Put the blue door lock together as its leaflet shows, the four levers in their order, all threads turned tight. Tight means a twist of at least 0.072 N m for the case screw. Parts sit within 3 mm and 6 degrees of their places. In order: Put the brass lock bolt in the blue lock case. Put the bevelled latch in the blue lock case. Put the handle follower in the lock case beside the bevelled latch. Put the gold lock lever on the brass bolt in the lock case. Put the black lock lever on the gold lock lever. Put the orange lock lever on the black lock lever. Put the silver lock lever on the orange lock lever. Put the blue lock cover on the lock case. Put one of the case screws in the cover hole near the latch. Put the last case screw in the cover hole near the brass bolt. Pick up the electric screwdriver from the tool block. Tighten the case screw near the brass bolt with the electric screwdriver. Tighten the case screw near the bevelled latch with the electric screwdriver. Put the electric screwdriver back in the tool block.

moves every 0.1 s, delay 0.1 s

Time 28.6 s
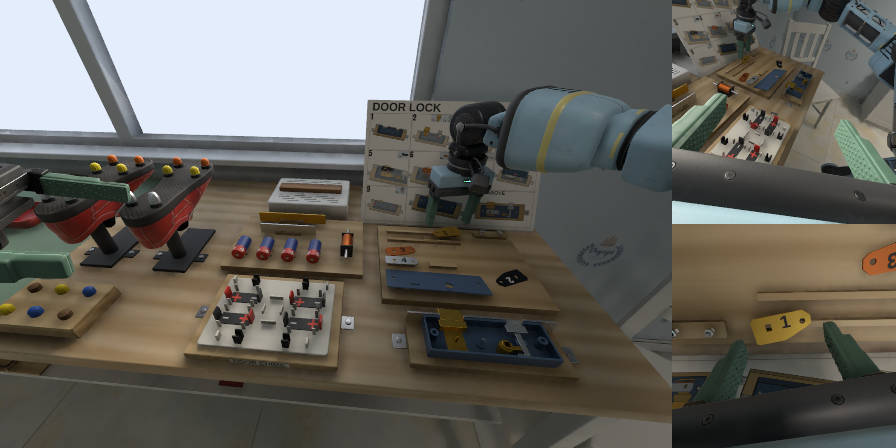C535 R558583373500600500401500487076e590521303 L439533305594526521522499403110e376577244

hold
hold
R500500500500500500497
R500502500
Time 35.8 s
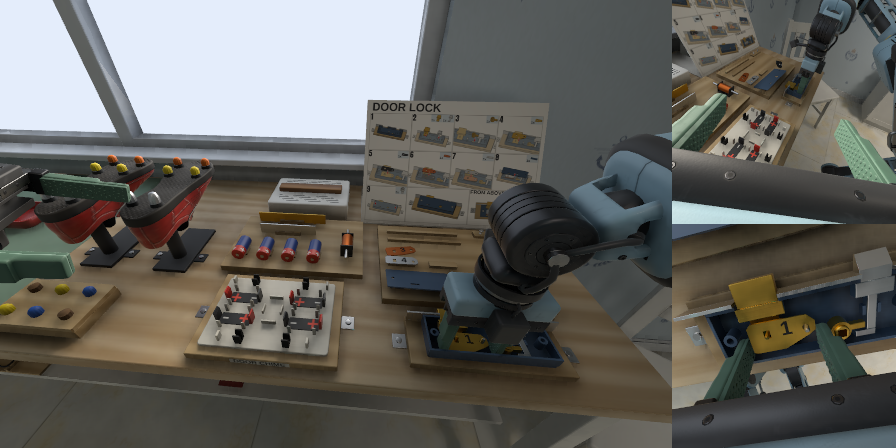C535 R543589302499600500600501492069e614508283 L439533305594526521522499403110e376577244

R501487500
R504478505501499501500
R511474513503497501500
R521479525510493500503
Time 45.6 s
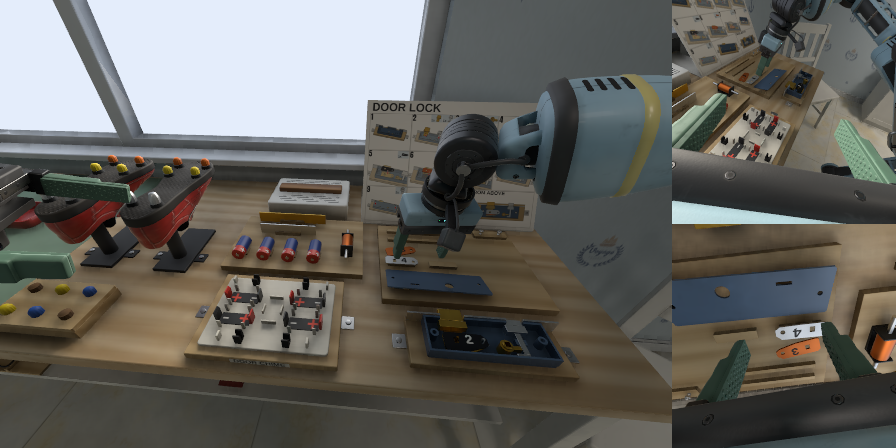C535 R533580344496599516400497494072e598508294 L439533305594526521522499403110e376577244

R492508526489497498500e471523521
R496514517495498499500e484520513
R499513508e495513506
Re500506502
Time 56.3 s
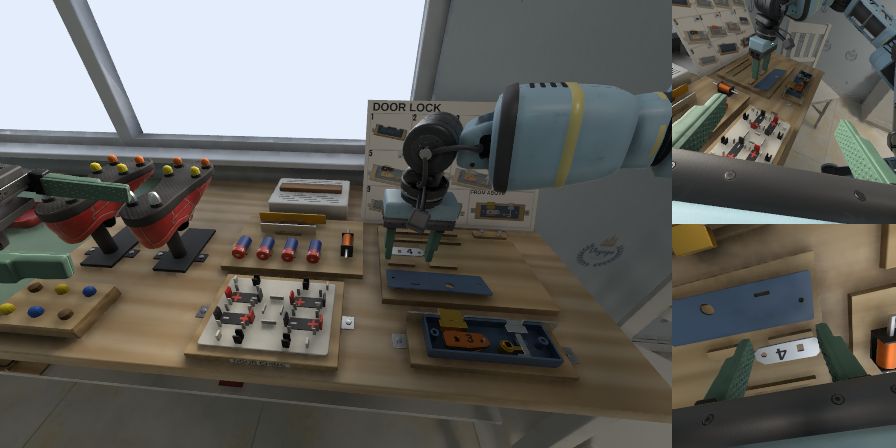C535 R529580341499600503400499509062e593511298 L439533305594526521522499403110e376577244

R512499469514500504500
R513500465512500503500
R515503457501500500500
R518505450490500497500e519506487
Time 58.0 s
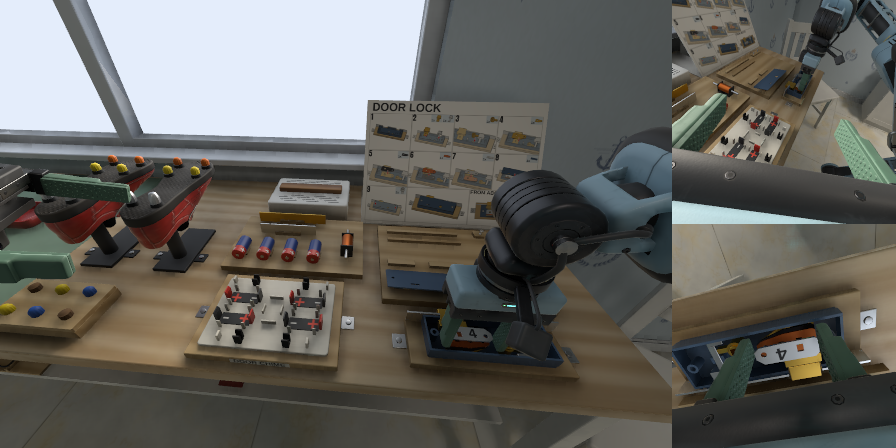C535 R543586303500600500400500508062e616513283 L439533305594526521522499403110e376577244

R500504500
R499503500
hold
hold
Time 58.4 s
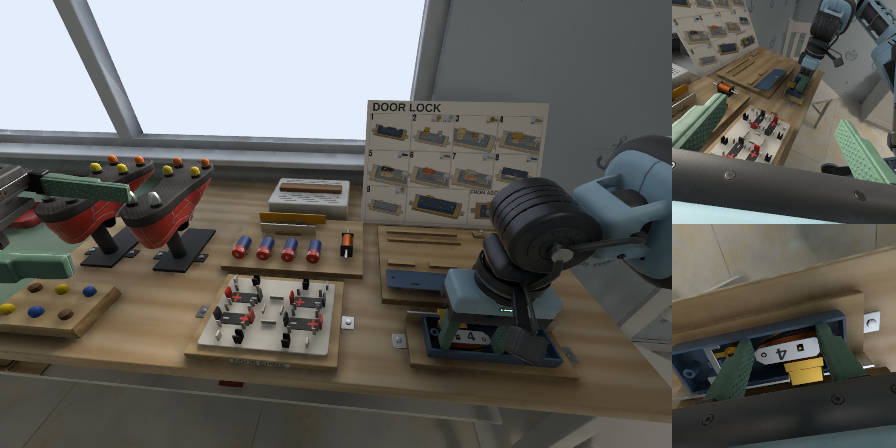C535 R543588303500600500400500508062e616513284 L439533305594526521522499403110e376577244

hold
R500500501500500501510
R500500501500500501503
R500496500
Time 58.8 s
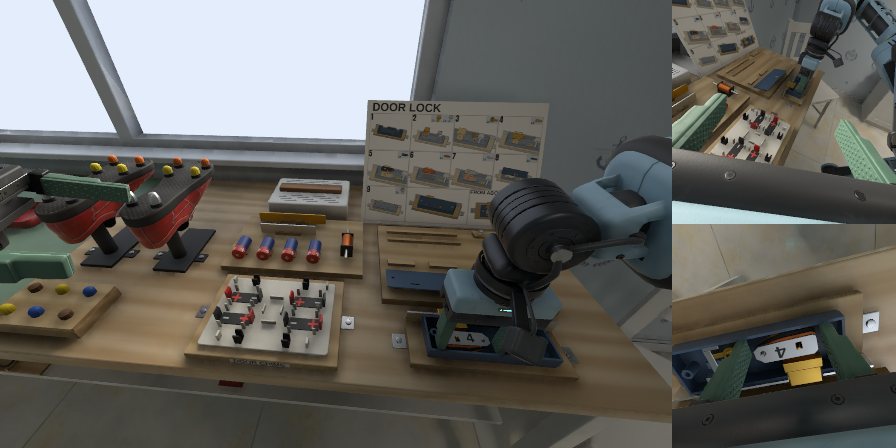C535 R543588303499600500400499508071e616513284 L439533305594526521522499403110e376577244

R500487500
R500479505500507500500
R499478513500519500500
R498484520500530500500e494493502
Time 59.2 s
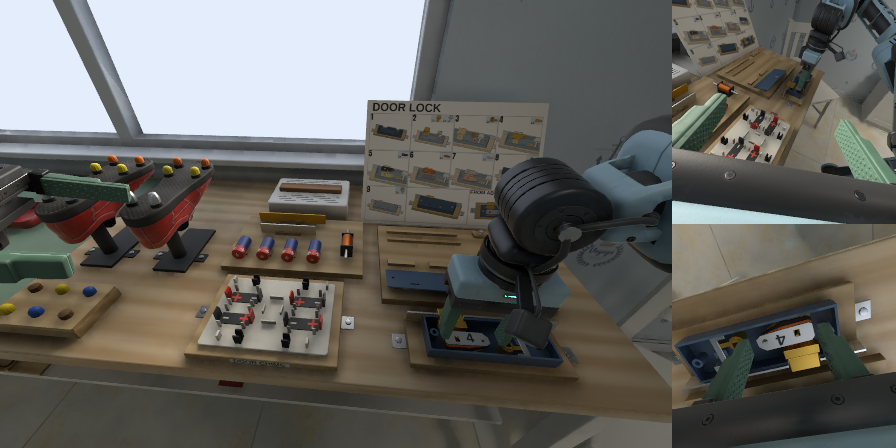C535 R543582304500600500401500516065e616511282 L439533305594526521522499403110e376577244

R498493525500538500500e491496506
R499500528500542500503
R498502528500542500500
R498502528500542500500
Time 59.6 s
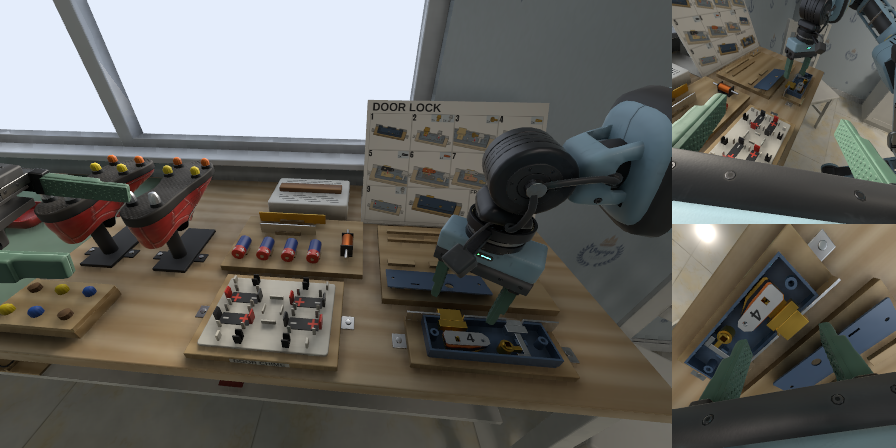C535 R542579315500600500425500566068e612508284 L439533305594526521522499403110e376577244

R498502529500542500500
R498501528500542500503
R498501528500541500500e486498509
R499504523501534500500e488501509
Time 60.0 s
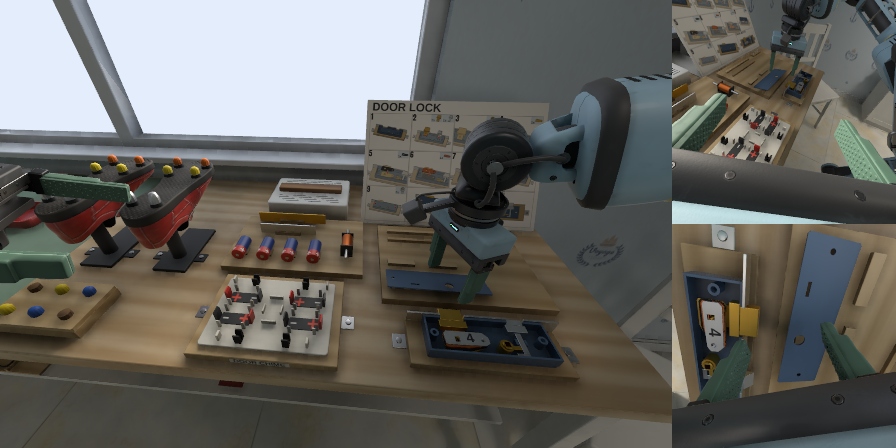C535 R541579327500600500478500598071e606506288 L439533305594526521522499403110e376577244

R499510515501523500500
R500510508500512500500
R500505503500505500500
hold
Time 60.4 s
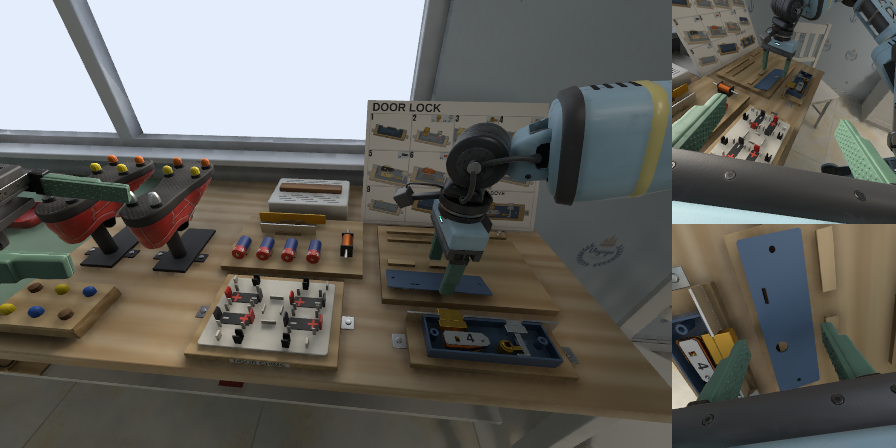C535 R541583333500600499508501600071e602506291 L439533305594526521522499403110e376577244

hold
hold
R500509500500499500495
R501518501500499500494
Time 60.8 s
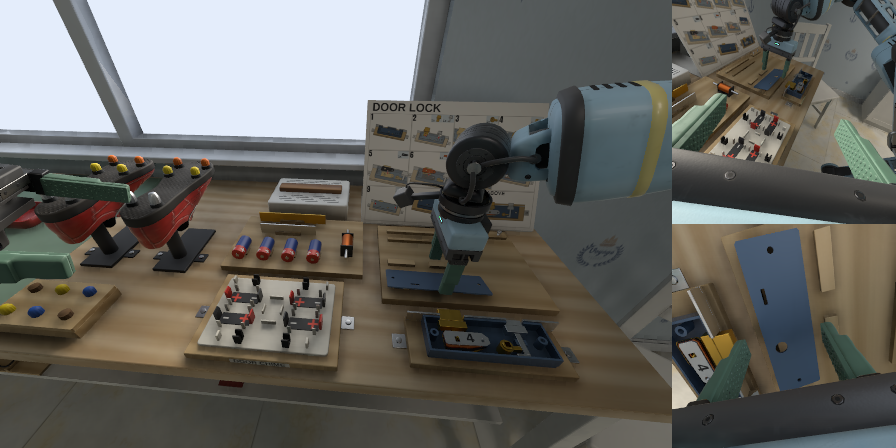C535 R541583333500600500509500600071e602506291 L439533305594526521522499403110e376577244

R501521501
R500517501
R500509500
R500503499
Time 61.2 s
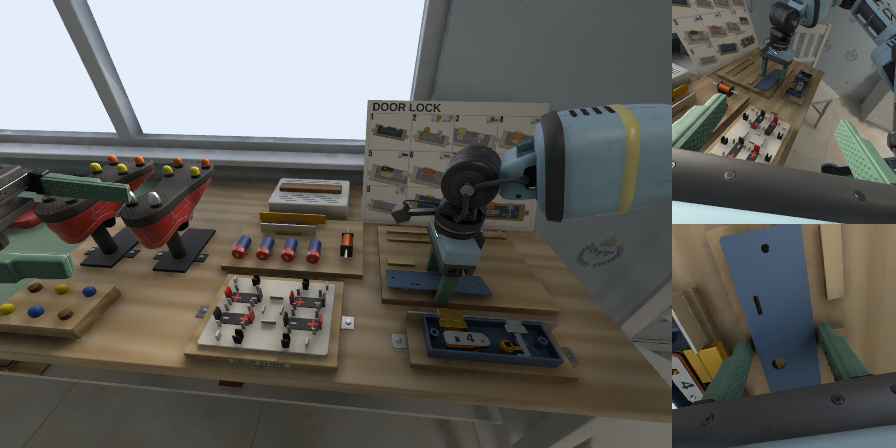C535 R541591333500600500508500600065e601509293 L439533305594526521522499403110e376577244

R500500497
R499500495
R499500494
R499500493
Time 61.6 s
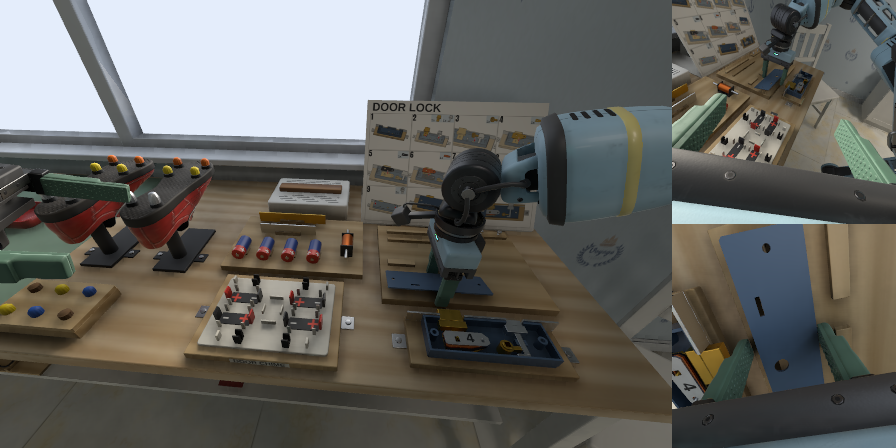C535 R541591332500600500508500600066e602509293 L439533305594526521522499403110e376577244

hold
hold
R499498502
R495496504
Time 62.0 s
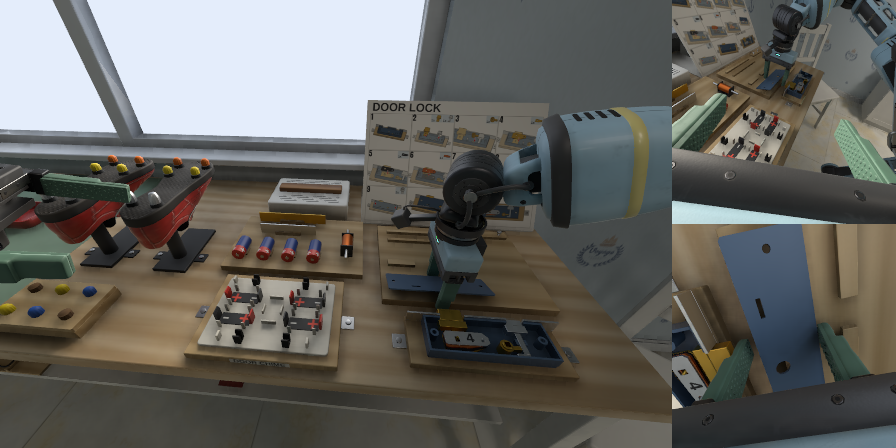C535 R541591331500600500508500600066e602509292 L439533305594526521522499403110e376577244

R487496504
R480498503e484500509
R478499502e485504510
R481500502e489507509
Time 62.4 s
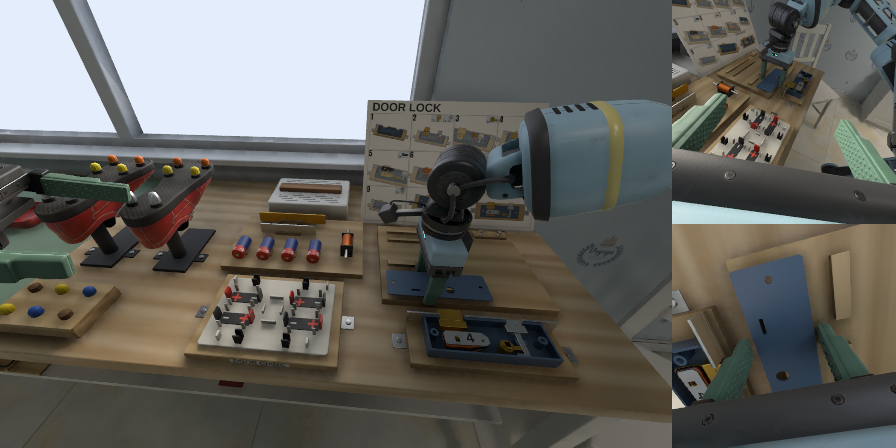C535 R535590332500600500508500600065e598508295 L439533305594526521522499403110e376577244

R488500501e494506506
Re499503502
hold
hold
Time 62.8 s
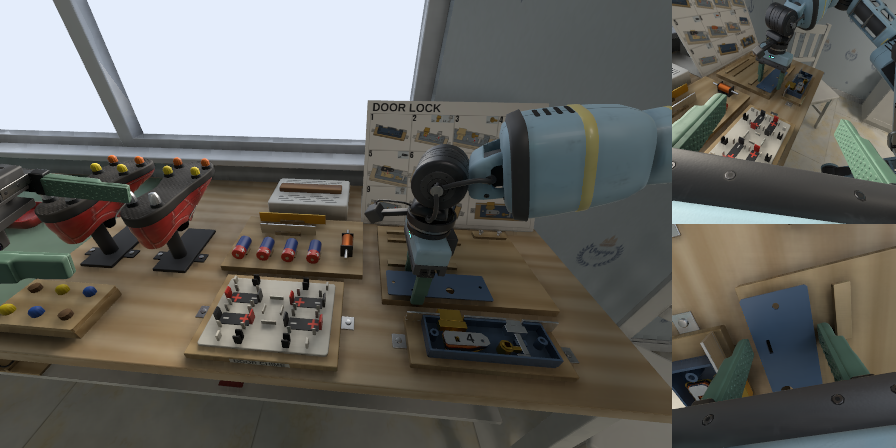C535 R530590333500600500508500600065e594510297 L439533305594526521522499403110e376577244

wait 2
R500500501500500500460
R500500501500500500460
R500500501500500500460
R500500500500500500490
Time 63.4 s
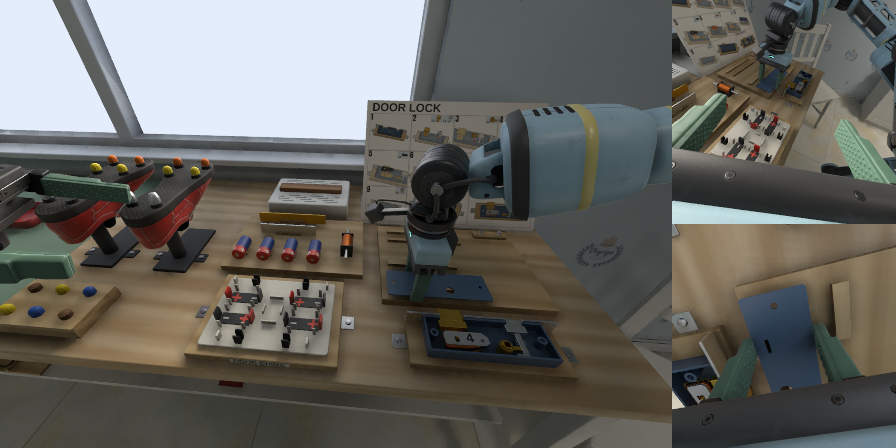C535 R531590333500600500508500600057e595510297 L439533305594526521522499403110e376577244

R500500500500500500490
R500500500500500500490
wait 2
R500490500
R501480499
R506472491
R514472481
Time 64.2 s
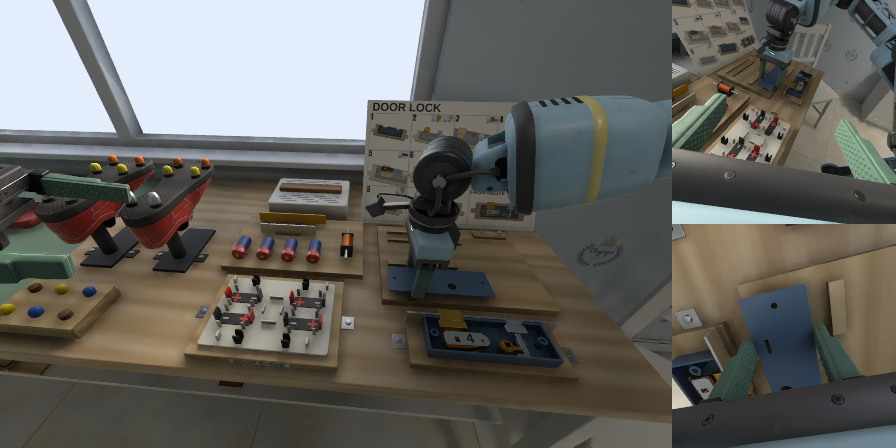C535 R531586333500600500508500600057e595509296 L439533305594526521522499403110e376577243

R522481471e528495480
R526493466e534502478
R520504473
R511510485
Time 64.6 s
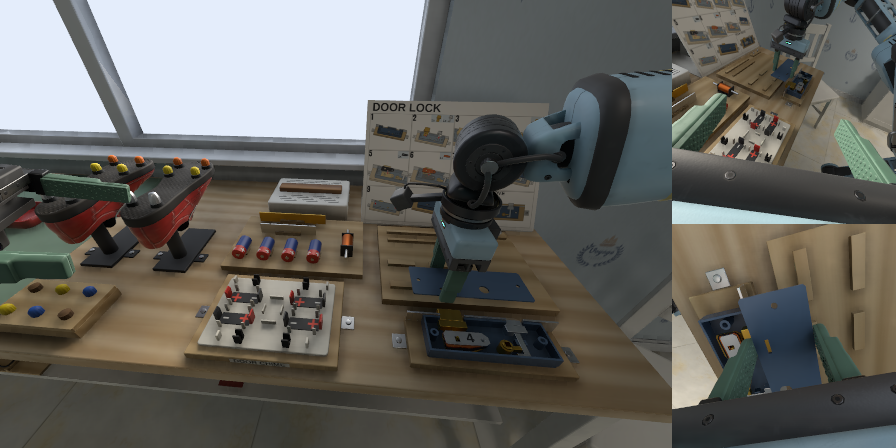C535 R539578322500600500508500600057e607506288 L439533305594526521522499403110e376577244

R504508494
hold
hold
hold
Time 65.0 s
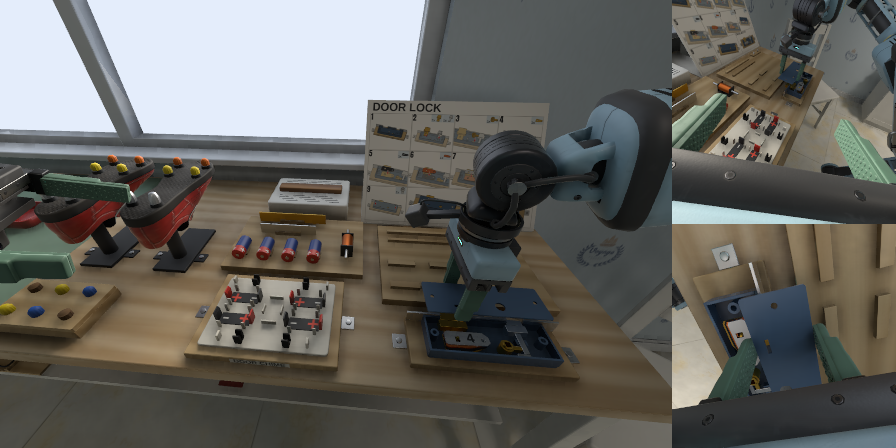C535 R542581318500600500508500600057e610508286 L439533305594526521522499403110e376577244

R500502492
R499504484
R499504479
R499505478
R499507482
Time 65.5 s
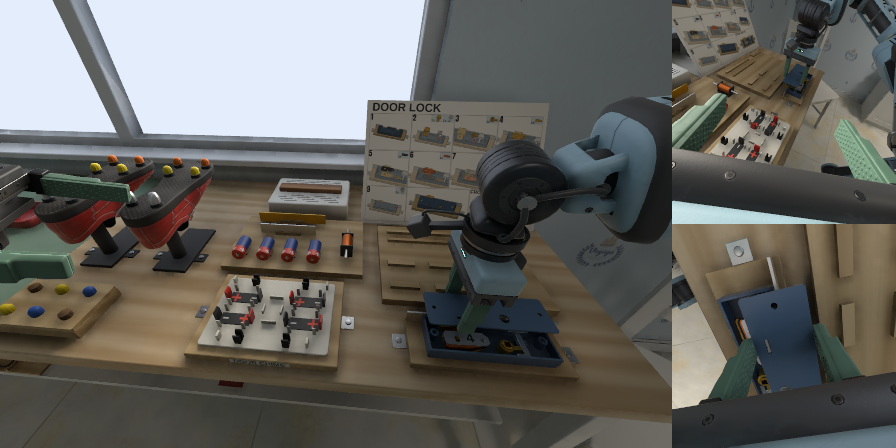C535 R542582312500600500508500600057e611507285 L439533305594526521522499403110e376577244

R499508488
R499506494
hold
hold
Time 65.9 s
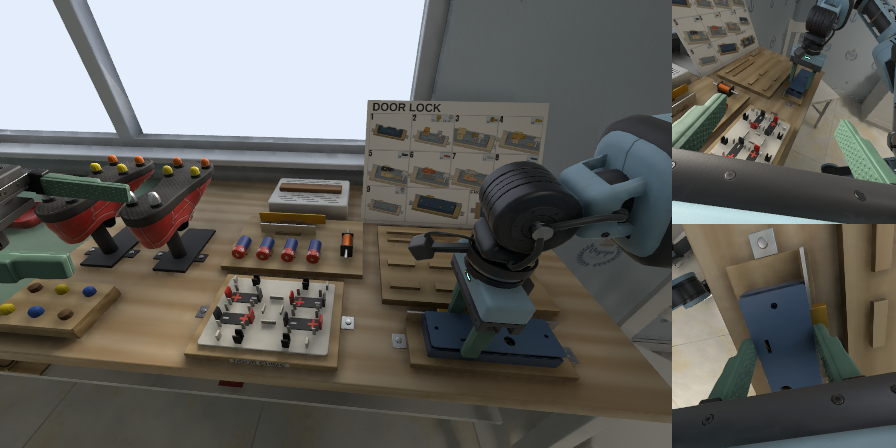C535 R541585306500600500508500600057e612508284 L439533305594526521522499403110e376577244

hold
R501500500
R501502500
R500503500
R500503500
R500503500
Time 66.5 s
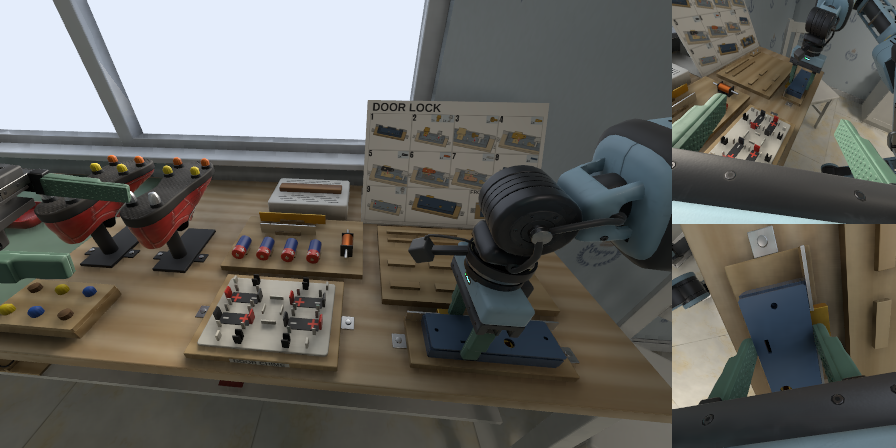C535 R541586306500600500508500600057e612508285 L439533305594526521522499403110e376577244

R500502500
R500499500
hold
hold
hold
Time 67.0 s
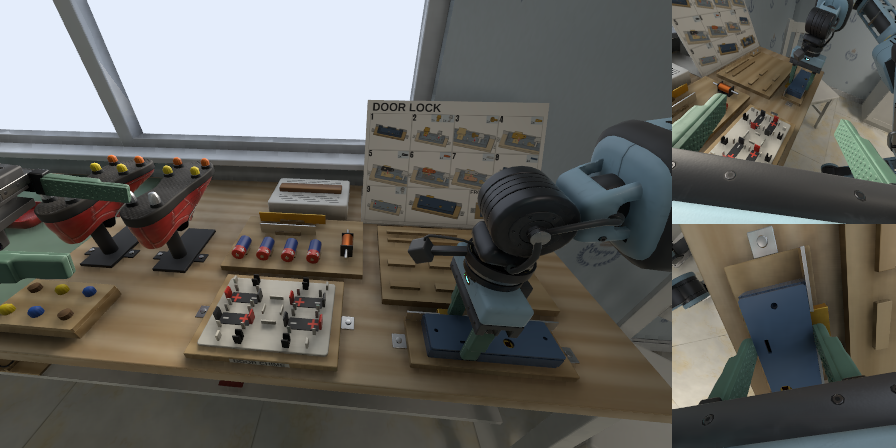C535 R541586306500600500508500600057e612508285 L439533305594526521522499403110e376577243

hold
R500500500
hold
R500499499500501501500
hold
R501500499501501501500
R500502500
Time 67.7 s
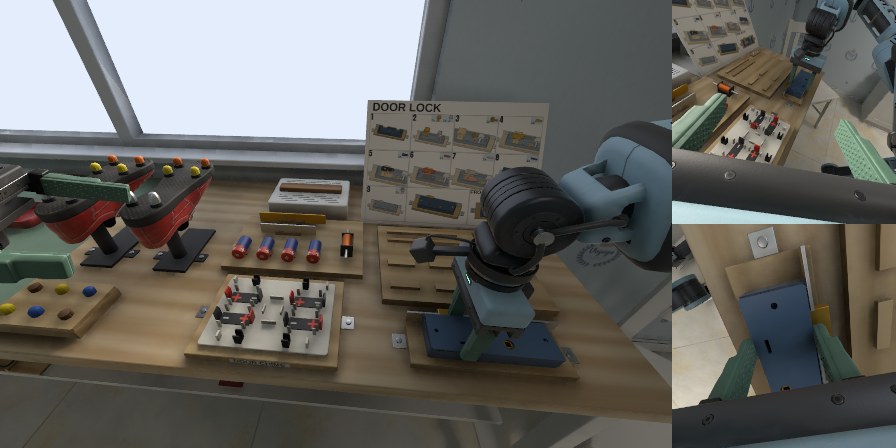C535 R541586306499600500509500600057e613509284 L439533305594526521522499403110e376577244

R500502500
hold
hold
hold
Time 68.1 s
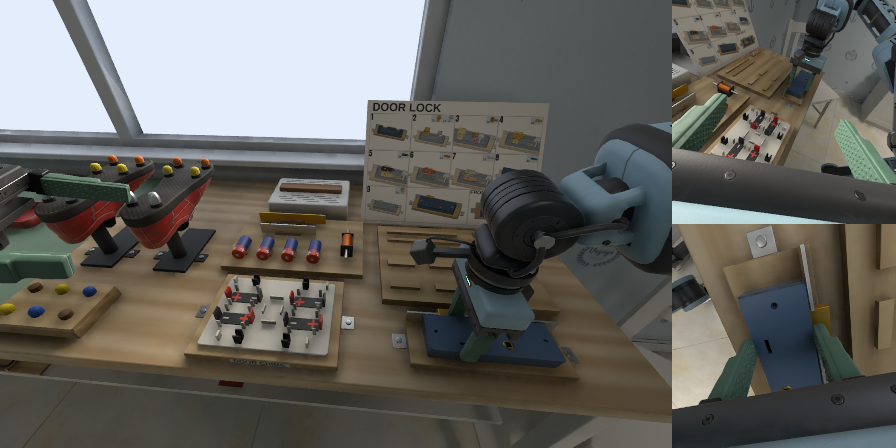C535 R542587306499600500510500600057e613509284 L439533305594526521522499403110e376577244

hold
R499500501
R499500501500499501500
R499500501
hold
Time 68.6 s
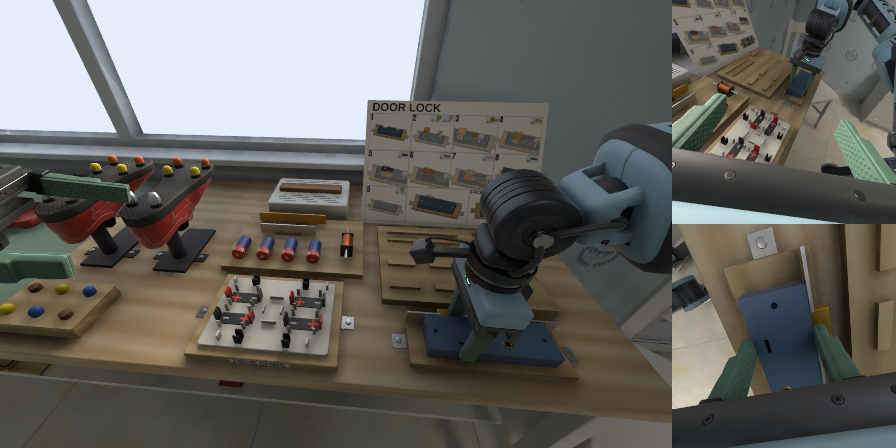C535 R541587306498600500509500600057e613509284 L439533305594526521522499403110e376577244

hold
R500501500500500500512
hold
hold
R500500500
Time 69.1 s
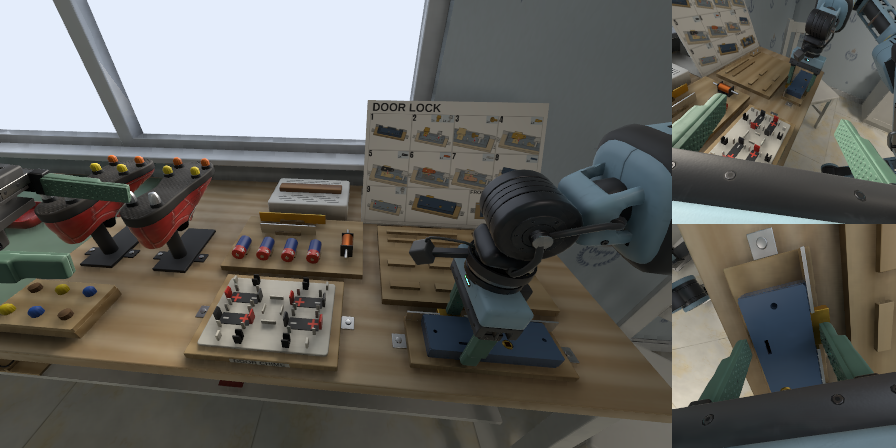C535 R541587306498600500509500600069e613509284 L439533305594526521522499403110e376577244

R500494500
R500484500
R505478509502494500500
R513479526506483500500
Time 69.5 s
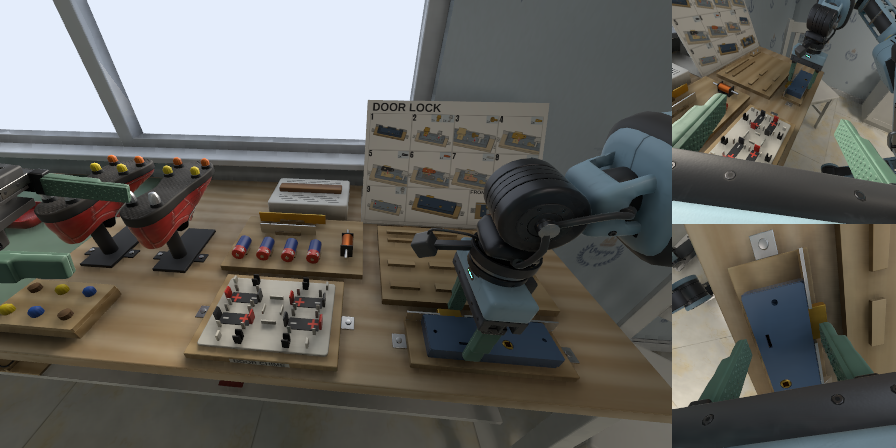C535 R541583307498600501508499600069e613508283 L439533305594526521522499403110e376577244

R521484540512474499493
R526489549520470496500
R528492552524469493486
R528495553524468489500e515516491
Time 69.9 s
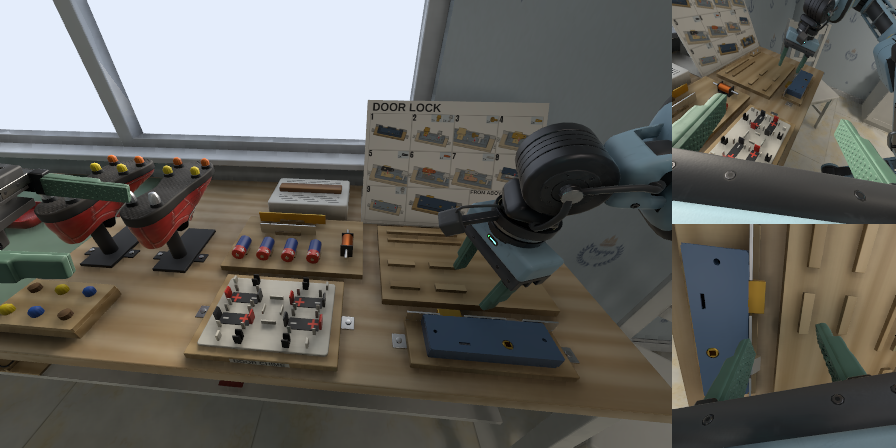C535 R550577325497598522470478593056e619510279 L439533305594526521522499403110e376577244

R528499552517468487492
R528503550506469485500
R526505544495471486492
R523506536487473489500
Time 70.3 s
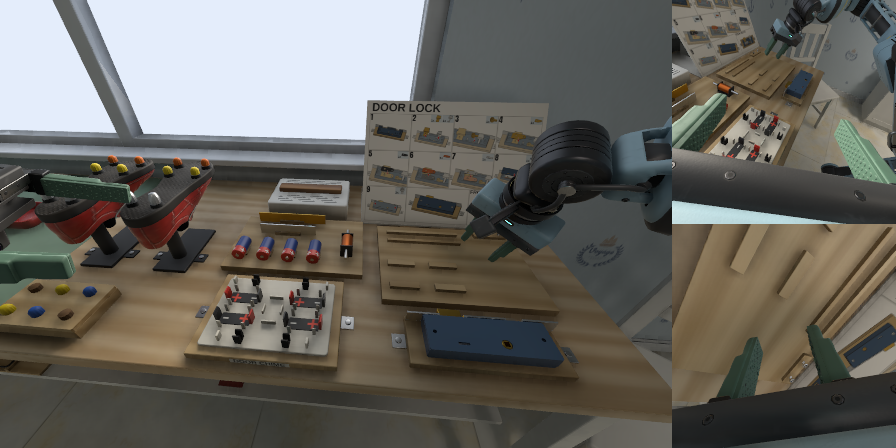C535 R562577346500593538428474564040e622514277 L439533305594526521522499403110e376577244

R520505531483475492492
R519505529481476494500
R518504529482477496492
R519503529486477498500
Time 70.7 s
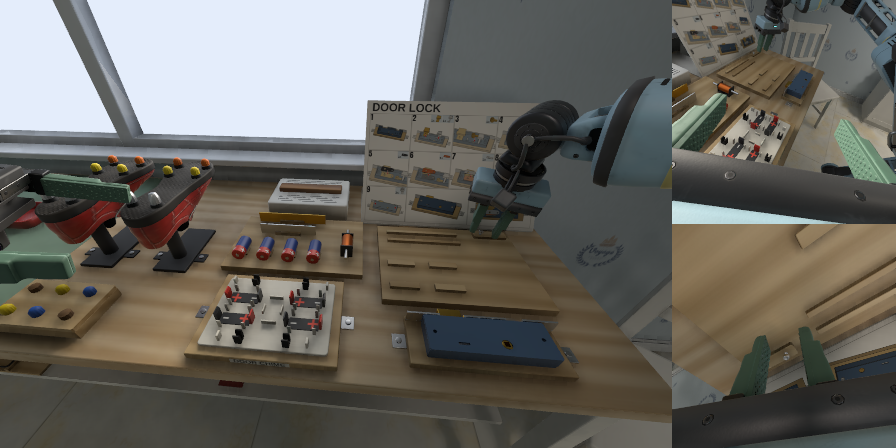C535 R571579360501599513407496537024e613513286 L439533305594526521522499403110e376577244

R518504527490478499500
R513508520494484500500
R508510513498490500500
R504507507
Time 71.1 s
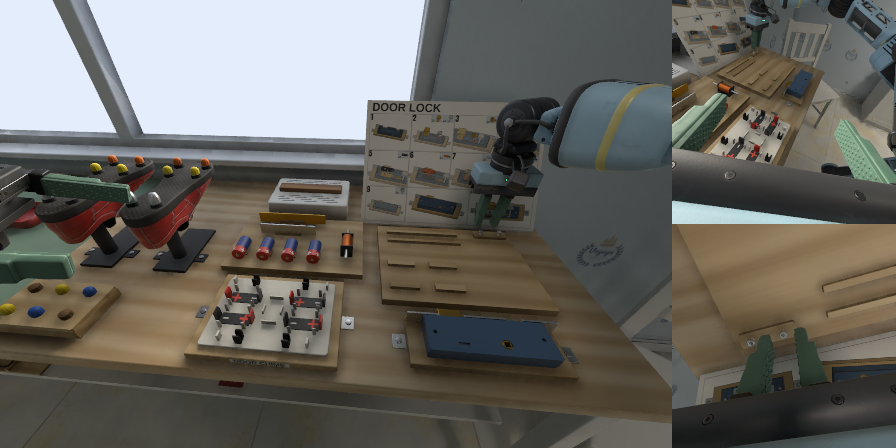C535 R577582370500600499401500511022e601518296 L439533305594526521522499403110e376577243

hold
hold
R500506500500500500494
R500512500500499500500
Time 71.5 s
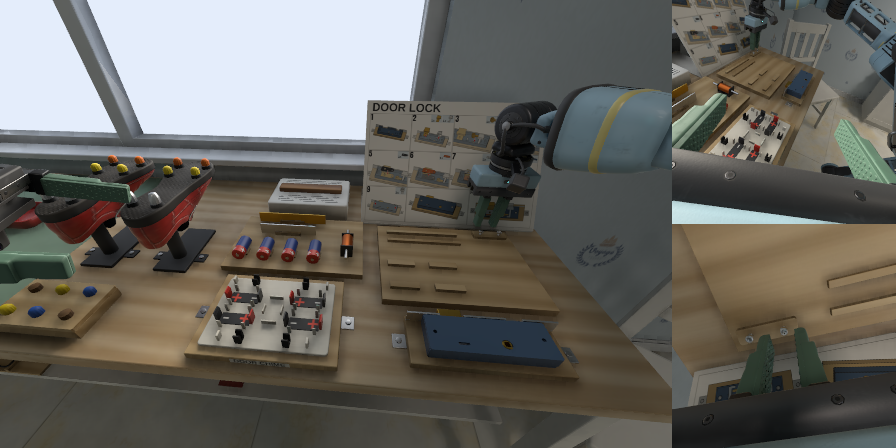C535 R578583371500600500400500509022e600519298 L439533305594526521522499403110e376577244

R500515500
R500512501
R500507500e501505501
Re502504500
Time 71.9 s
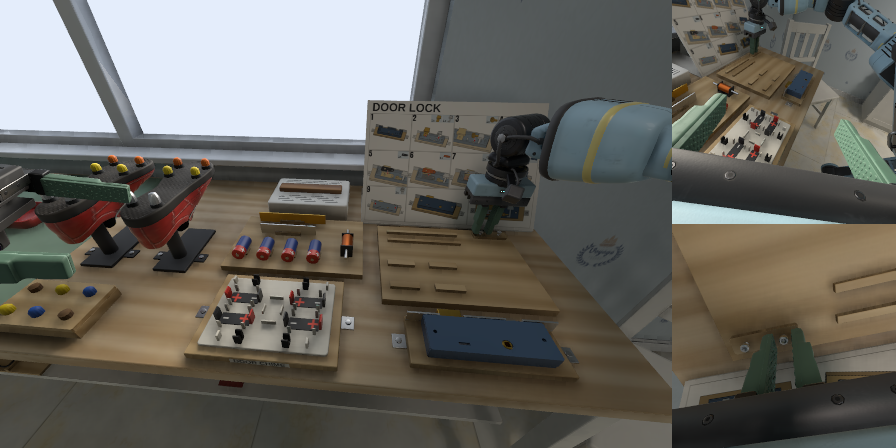C535 R578588371500600500400500508016e600521298 L439533305594526521522499403110e376577244

R500500500
R500500500500500500483
R500500500
hold
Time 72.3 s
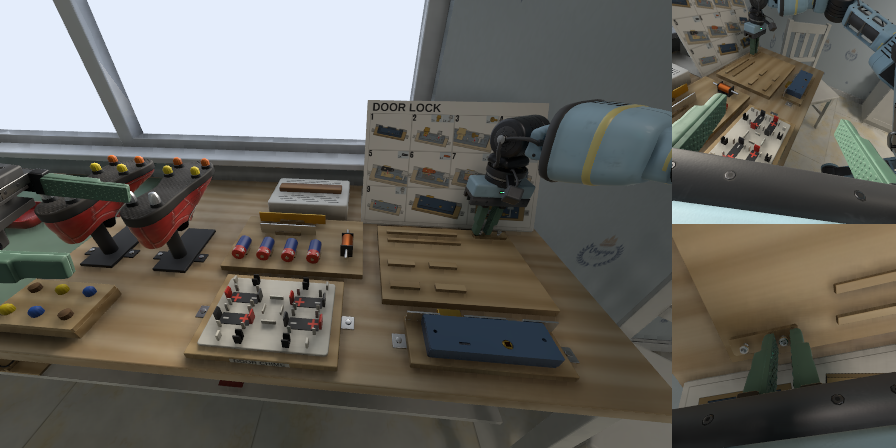C535 R578589371500600500400500508008e600522298 L439533305594526521522499403110e376577244

hold
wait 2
R500490500
R500479499
R499471492501500500500
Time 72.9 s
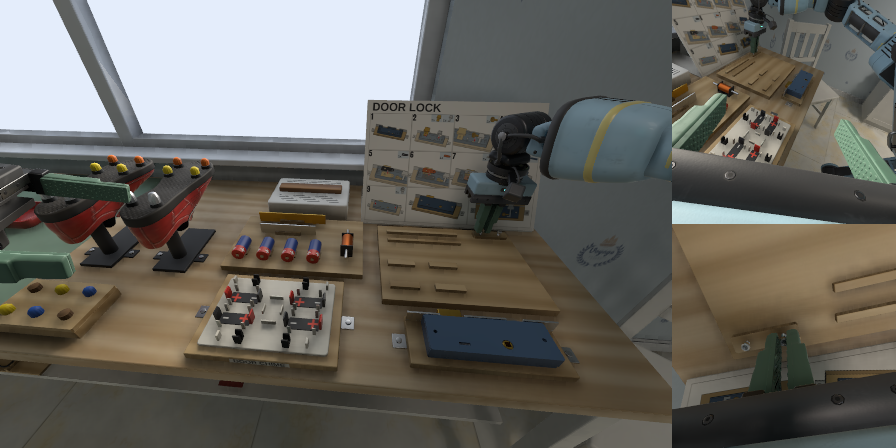C535 R578586371500600500400500508008e600521298 L439533305594526521522499403110e376577243

R498471483503500499500
R498481476507500499500
R498493472511500499500
R498500470515500498500e540501466
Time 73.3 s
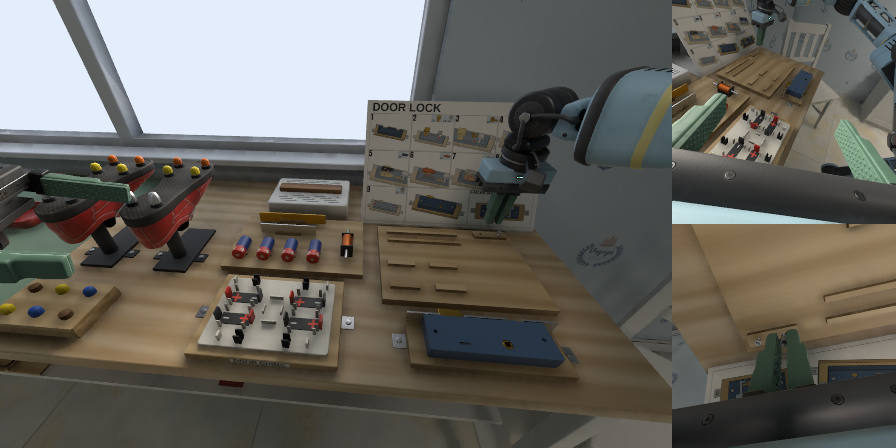C535 R577576363502600508400501508008e607515291 L439533305594526521522499403110e376577244

R497501470518500498500
R496501468518500498500
R495500465517500498500
R494500459510500499500
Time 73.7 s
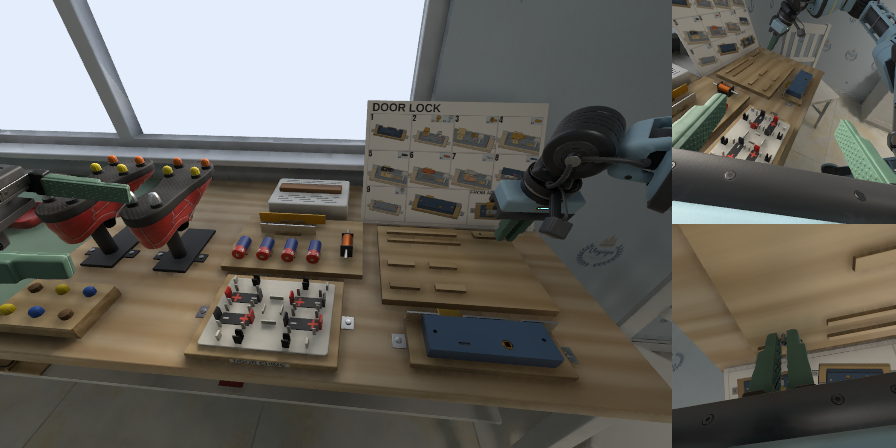C535 R576576350505594533400502509008e623516276 L439533305594526521522499403110e376577244

R494501450501500500500
R493503443489500501500
R493504439478500503500
R493503438473500503500e505506494
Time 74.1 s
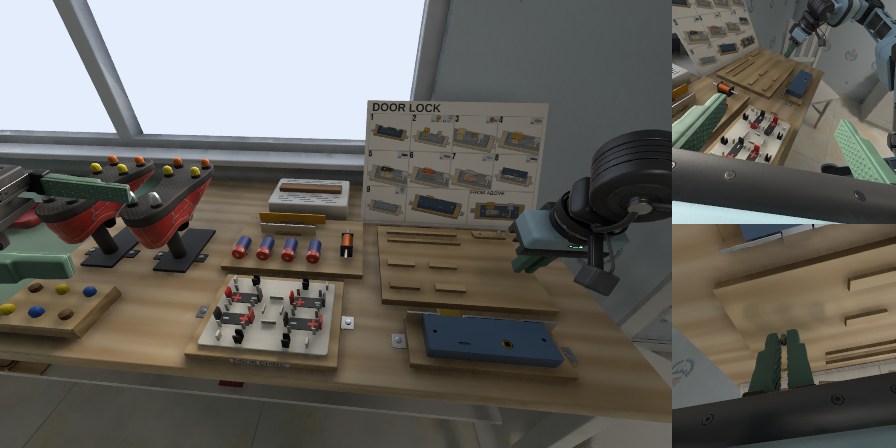C535 R573577328504595531400501509008e632522266 L439533305594526521522499403110e376577244

R493503439474499503500
R495506453482499502500
R497510472491500501500
R499509487
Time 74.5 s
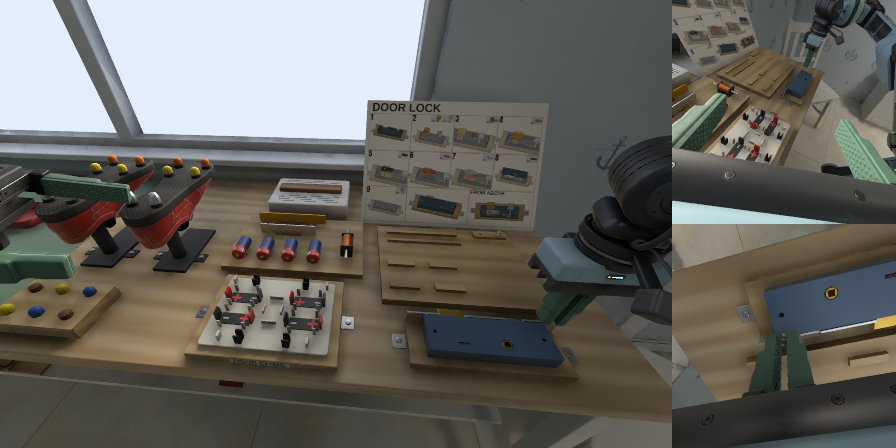C535 R571579306500600502400500508008e635525262 L439533305594526521522499403110e376577244

R500504495
R500501499
hold
hold
R500502500
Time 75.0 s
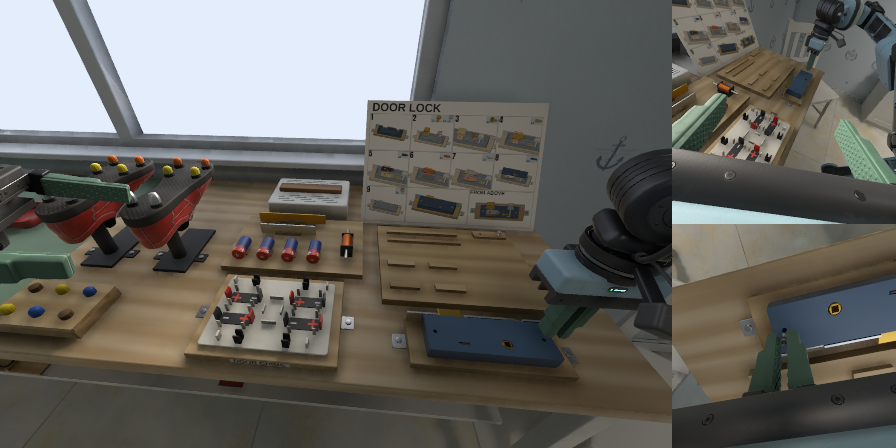C535 R571581304500600500400500509008e635527262 L439533305594526521522499403110e376577244

R500504500
R499505500
R499506499
R500506500
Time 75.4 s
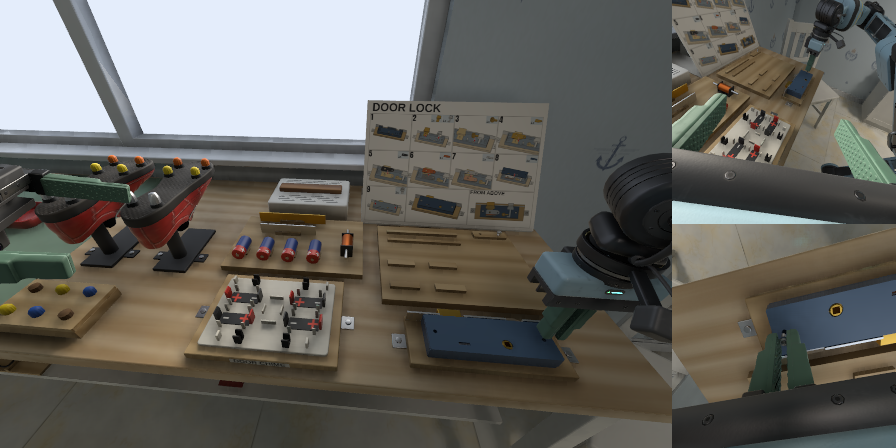C535 R571582304500600500400500509008e635527262 L439533305594526521522499403110e376577244

R500506500
R500505500
R500505500
hold
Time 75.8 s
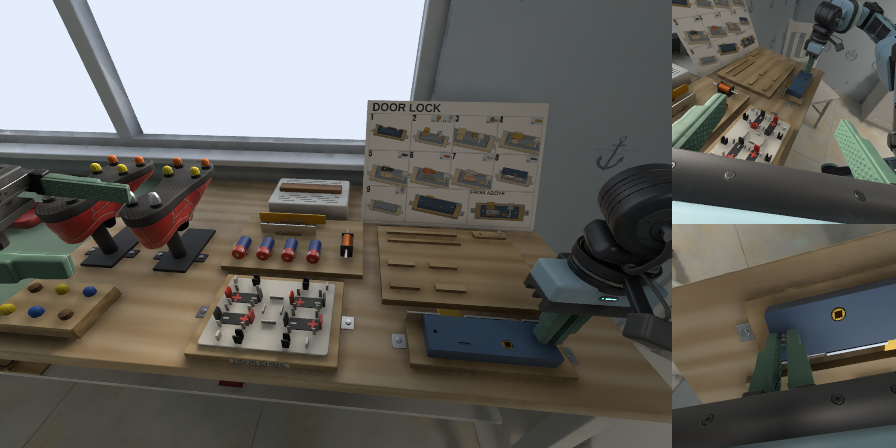C535 R570584304500600500400500509008e635527262 L439533305594526521522499403110e376577244

R501502499
hold
R500500500
hold
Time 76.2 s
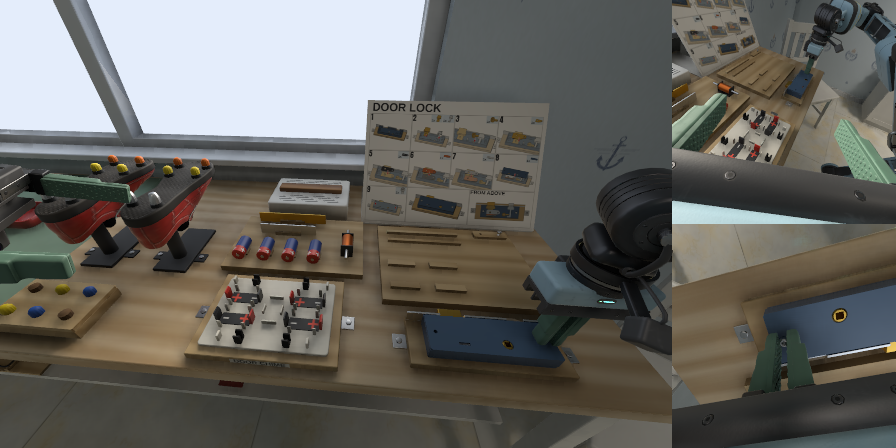C535 R571585304500600501400500509008e635528262 L439533305594526521522499403110e376577243

hold
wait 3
R501500499500500500510
R501500499500500500508
hold
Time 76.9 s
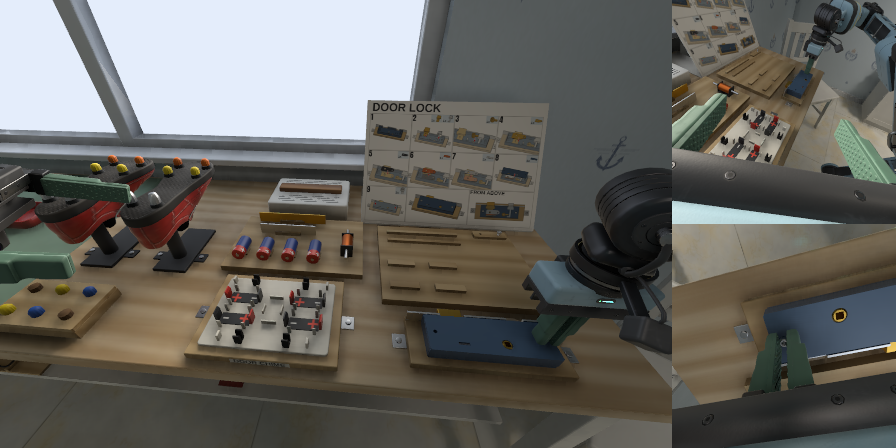C535 R571585304500600500400500509012e635528262 L439533305594526521522499403110e376577244

hold
hold
R500493501
R500483502
R504481517504500499500
